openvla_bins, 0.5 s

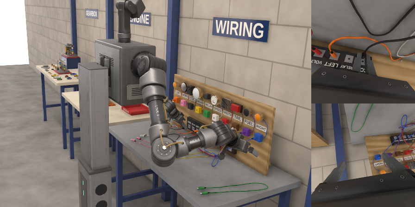R 410 215 1604, 58 40 70, -69 -21 69, 110. L 197 160 2393, 54 67 51, -48 -26 84, 12. Base. Camera 865, 3 -96 -27

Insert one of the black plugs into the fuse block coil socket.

128 128 128 128 128 128 255 135 122 135 128 130 129 0 128 128 128
